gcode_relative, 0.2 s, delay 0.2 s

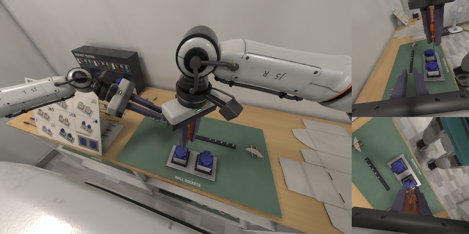R 346 53 220, 0 0 -100, -77 64 0, 25. L 430 187 216, 26 -79 -55, -96 -18 -19, 20. Base. Camera 144 24 545, 64 21 -74, 31 -95 0

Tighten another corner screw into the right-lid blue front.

T1 G91 G1 X-0.9 Y-1.1 Z-0.1 A0.4 B-0.3 C-26.0 S0.0
